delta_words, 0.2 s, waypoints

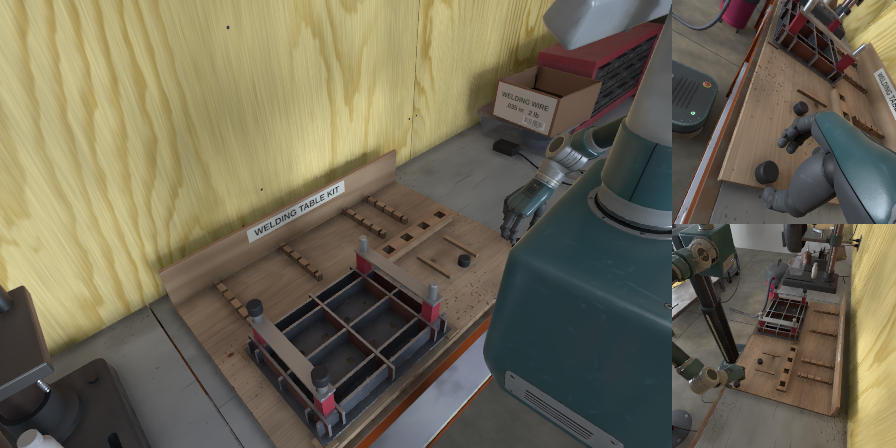R 428 688 798, -1 100 0, -90 -1 -44, 51, tips 15 14 124, 23 79 125, 6 80 125, -10 40 66, -21 39 59. Base. Camera 749, -4 62 79, 100 6 0

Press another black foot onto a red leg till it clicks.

R right 2 down 15 tipaway 0 close 7t500504500i500496500m500495500r500500500l500500500 B500500500
